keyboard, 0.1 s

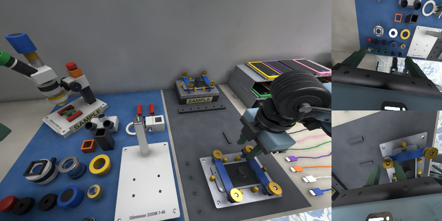R 249 354 188, 0 100 -1, 13 -1 -99, 37. L -305 148 103, -1 100 1, 100 1 3, 110. Base. Camera 413, 0 71 71, 100 0 0

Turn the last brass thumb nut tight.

R> a5 r1 w4 x1
